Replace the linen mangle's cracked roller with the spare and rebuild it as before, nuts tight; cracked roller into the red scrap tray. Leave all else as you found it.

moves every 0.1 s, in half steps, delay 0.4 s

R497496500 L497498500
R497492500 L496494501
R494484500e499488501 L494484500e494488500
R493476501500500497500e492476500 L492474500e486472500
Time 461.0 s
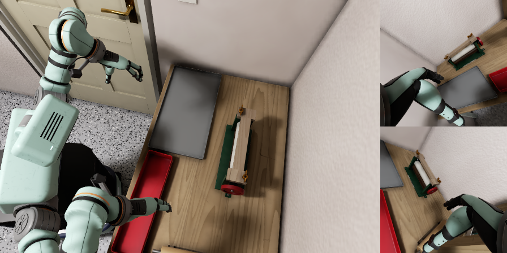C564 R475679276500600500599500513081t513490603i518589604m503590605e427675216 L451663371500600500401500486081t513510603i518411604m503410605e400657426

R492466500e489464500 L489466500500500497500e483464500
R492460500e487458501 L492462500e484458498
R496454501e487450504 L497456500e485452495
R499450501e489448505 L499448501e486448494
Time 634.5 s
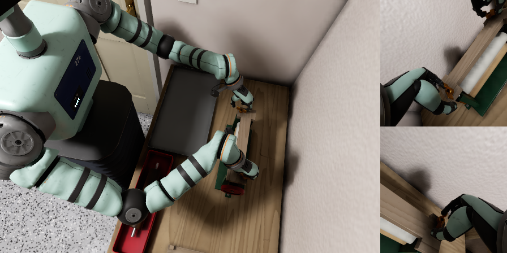C564 R547707307500600499593500462023t512514604i513563605m505537562e462674274 L549707371499600500407499538024t513486604i512436605m506464562e477689427

R495498544501496501500i500497500 L496498542500496500500i500503500
R514498541501496501500 L517498539501496501500
R530498526500496500500 L533498523501496501500i500503500
R541498508500494500500i501498500 L542500507500496500500i500502500
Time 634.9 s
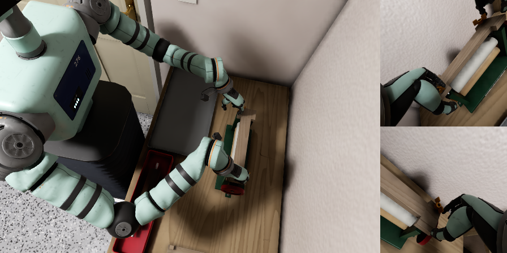C564 R538707307501600500594499465025t512514604i513567605m505537562e458677271 L541707371500600500406500534026t513486604i513433605m506464562e472693431

R540498484500494500500 L539500483500494500500
R528498465500496500500 L526498464500494500500i499499500
R507498455500496500500 L504496455
R484496454500496497500i499502499 L480496456500496497500i499497500
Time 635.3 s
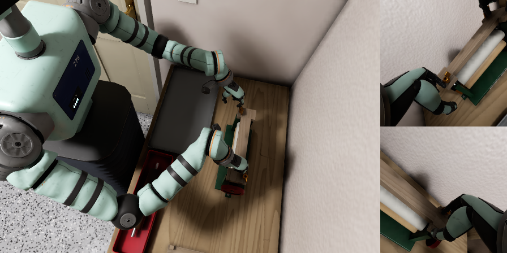C564 R542707314500600500595500468023t512514604i512564605m505537562e463675277 L546707378500600500405500532024t513486604i513437605m506464562e474690432

R463496467500496497500 L461494471500494497500
R452496485500496500500 L454494489500496500500
R457496510500496500500i499501500e483508483 L457498510500496500500i501500500
R471498530500496500500 L471498530500496500500
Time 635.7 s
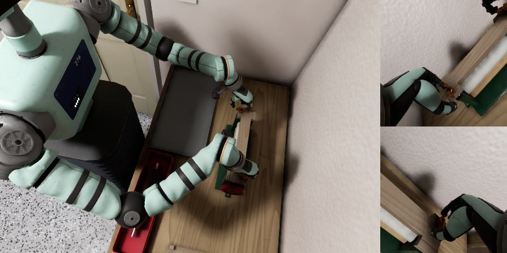C564 R547707307500600500596500472023t512514604i513562605m505537562e461673272 L550707371499600500404500528024t513486604i512437605m506464562e477689425

R488498539499496501500 L490498539499496501500i501503500
R502498540499496501500i501498500 L505498540499496501500
R505498526i501497501 L506498527501498501500i500503500
R501496510 Li500502500
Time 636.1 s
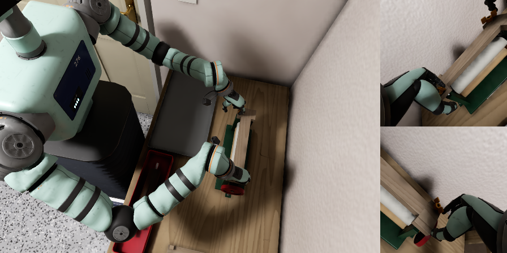C564 R539707306501600500597499475025t512514604i512567605m505537562e457676267 L541707370501600500403501524026t513486604i512433605m506464562e472694427

Ri501498501
Ri501499500
Li500499500
hold
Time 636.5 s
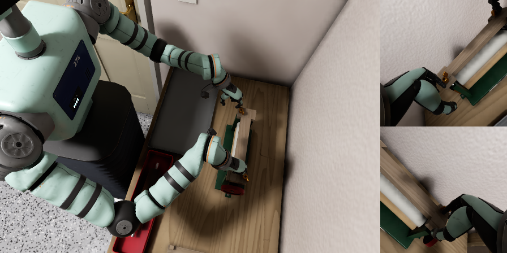C564 R539707312500600499597500477024t512514604i512565605m505537562e459676271 L542707376500600499403500523024t513486604i513436605m506464562e471694430

R499498501i500501500
hold
R500498500 Li499498500
Ri500501500
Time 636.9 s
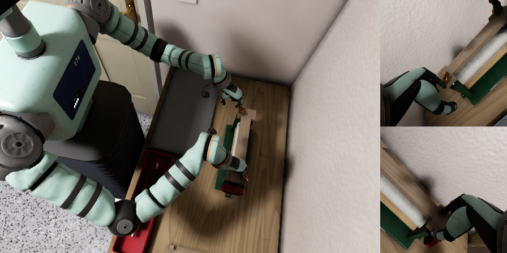C564 R539707312500600499597500477023t512514604i513563606m505537562e459676271 L542707376500600500403500522024t513486604i513437605m506464562e471694430

hold
Ri499502499
hold
R504498504 L506498503i500498500
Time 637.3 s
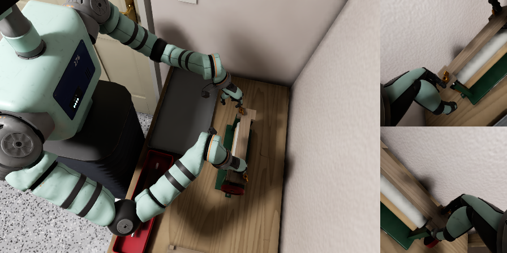C564 R539707312500600499597500477023t512514604i513563606m505537562e459676271 L542707376500600500403500523024t513486604i513436605m506464562e471694430

R518498510i500502500 L520498509
R528498509 L528498506
R533498497i500502501 L533498494
R526498484i500502501 L526498481
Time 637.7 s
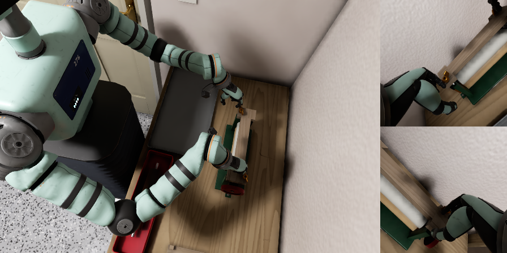C564 R539707312500600499597500477023t512514604i512564605m505537562e459676271 L542707376500600500403500523024t513486604i512436605m506464562e471693430

R513496471501500499500 L511498471
R502496470 L501496472
L496494484
R497496494500500500500
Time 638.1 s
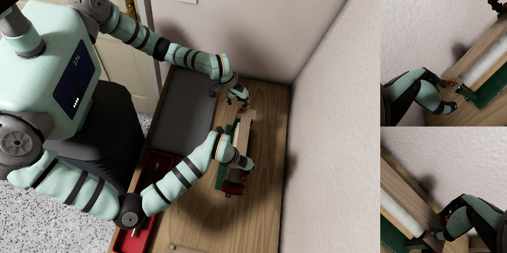C564 R546708312500600499597500477024t512514604i512565605m505537562e463673275 L549708376499600500403499522025t513486604i513435605m506464562e475690427

Ri499500500
hold
R496498490 L496496490
R493498481 L492496483i501500500
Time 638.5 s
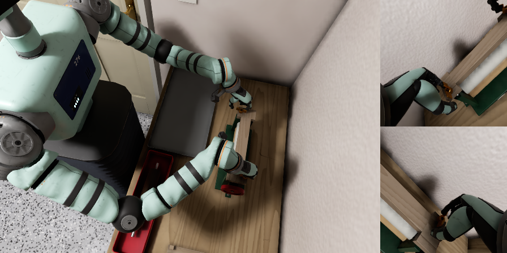C564 R547707309500600500598500478024t512514604i513566606m505537562e462673273 L549708373500600500402500522025t513486604i512435605m506464562e476690425

R486498477i499500499 L486496477
R479498475 L478496477i502500501
R478498477 L476496481i503501501
Ri496495499 Li504505500
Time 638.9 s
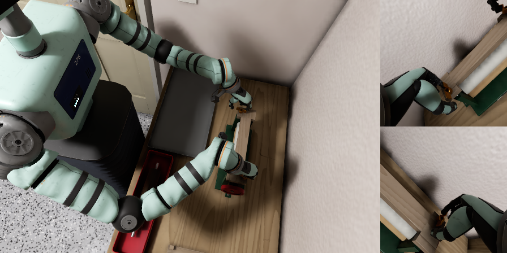C564 R547707308500600500598500478024t512514604i514565606m505537562e462673272 L549708372500600500402500522025t513486604i511435605m506464562e476690424

Ri495492499 Li504508500
Ri494490499 Li505510500
Ri494488499 Li505512500
Ri494487499 Li505513500
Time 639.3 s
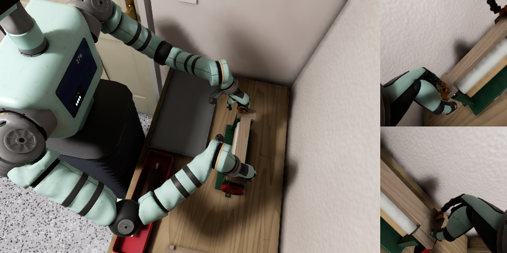C564 R545708307500600500598500479027t512514604i517572605m505537562e460674269 L547708371500600500402500521028t513486604i510428606m506464562e475691423

Ri494486499 Li505514500
Ri494485498 Li506515499
Ri494483498 Li506516499
Ri494482497 Li506517499
Ri495481497 Li506517498
R489498474i495480497 L484494477i506518498
R491496470i495480497 L485494473i506519498
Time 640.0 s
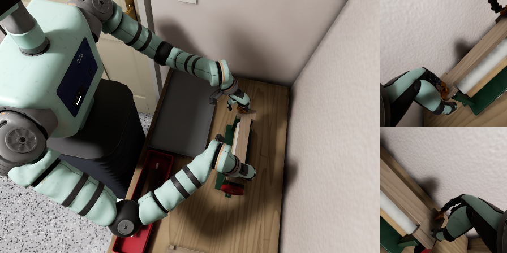C564 R545707308500600501598500480027t512514604i516571606m505537562e459674268 L548708371500600500402500520027t513486604i511430605m506464562e475691423

R491496470i495479496 L485494473i506519498
Li506520497
Ri496480496
Li506520497
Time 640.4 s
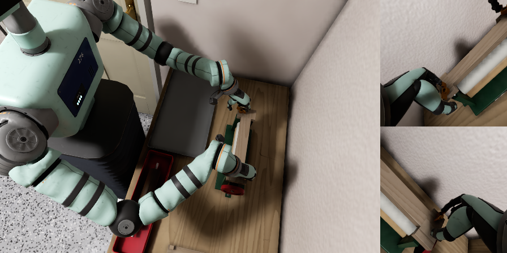C564 R546707308500600501598500480026t512514604i515568606m505537562e459674268 L548708371500600500402500520026t513486604i511432605m506464562e475691422

Ri497479495 Li506521497
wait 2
R488496478 L485494481i507521496
R495496489i497478494 L493494490i507522496
R499496499 L499494499
R500494506 L500492503
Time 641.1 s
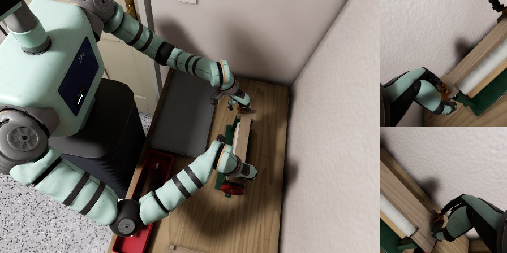C564 R546707308500600501598500481025t512514604i514567606m505537562e459674268 L549708371500600500402500520026t513486604i511433605m506464562e476691422

R498480507 L498478504i502516496
R496460510t501499500i499487496 L494460506t500501500i502513496
R490450510499502496500t500493500i495499499 L489448505499502496500t499506500i501505498
R481452509499502493500t500488500i494520503 L482446504497502491500t500512500i501495500
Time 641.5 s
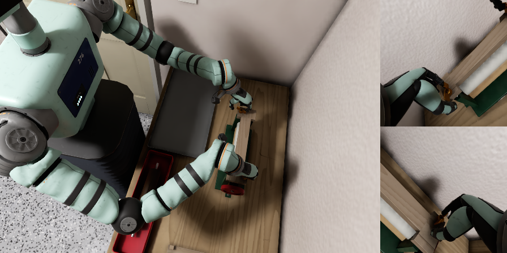C564 R548708308500600500598500479022t512514604i512561605m505536562e461673271 L550708372500600500402500521022t513486604i516440605m506464562e476690424

R477462505497500491500t500485500i496529504e499494487 L477458505496502490500t500514500i498476503
R477470505496500490500i499524502 L476470506496500490500i496475502
R476474506497500489500i501513500 L476476506497500489500i496482500
R473476506497500489500t500498500i502505499 L473474506499500487500i496492499
